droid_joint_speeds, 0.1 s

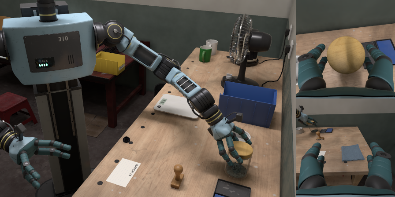R joints 3 38 -23 121 -128 28 -105, 513 -81 955, 70 67 -25, 69 -72 -1, 112, tips 19 -66 131, 19 66 131, -19 66 131, -19 -66 131. L joints 27 50 -21 82 -159 64 -40, 607 519 889, 56 42 -71, 60 -80 0, 96, tips 19 56 131, 19 -56 131, -19 -56 131, -19 56 131. Torso joints 696. Camera 1196 -66 1527, -81 33 -49, 38 93 1

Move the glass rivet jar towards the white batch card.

[0.00, 0.00, 0.00, 0.00, 0.00, 0.00, 0.00, 0.00, 0.000, 0.000, 0.000, 0.000, 0.000, 0.000, 0.000, 0.000, 0.000, 0.000, 0.000, 0.000, 0.02, 0.03, -0.06, 0.00, 0.03, -0.01, 0.03, 0.14, 0.000, 0.000, 0.000, 0.000, 0.000, 0.000, 0.000, 0.000, 0.000, 0.000, 0.000, 0.000, 0.001]
